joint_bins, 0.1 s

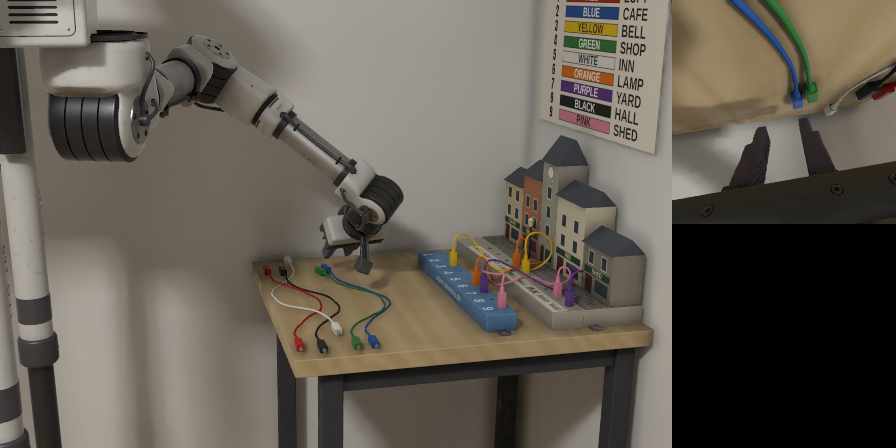R joints -70 98 126 97 -54 -89 41, 632 425 44, -16 78 -61, -98 -21 -1, 32. Torso joints 682. Base. Camera 318 -1146 517, 19 95 -25, 98 -19 0

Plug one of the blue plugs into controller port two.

116 130 123 129 119 143 140 42 129 128 128 128
